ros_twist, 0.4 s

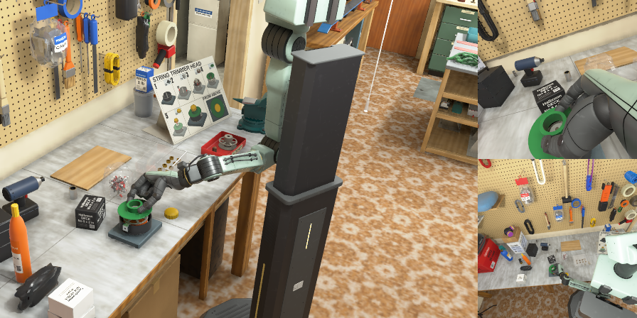R 127 494 113, -10 78 -62, 99 12 -1, 26, tips 21 25 149, 20 86 150, 8 54 76, -14 52 68. Base. Camera -1136 1157 1128, 66 -56 -50, -60 -80 10

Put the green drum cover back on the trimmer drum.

twist: {linear: {x: 0.000, y: 0.005, z: -0.014}, angular: {x: -0.14, y: -0.01, z: 0.00}}
gripper: {position: 0.011}
thumb: {thumb_x: 0.000, thumb_y: 0.000, thumb_z: 0.000}
index: {index_x: 0.000, index_y: 0.000, index_z: 0.000}
middle: {middle_x: 0.000, middle_y: 0.000, middle_z: 0.000}
ring: {ring_x: 0.000, ring_y: 0.000, ring_z: 0.000}
cmd_vel: {linear: {x: 0.000, y: 0.000}, angular: {z: 0.000}}
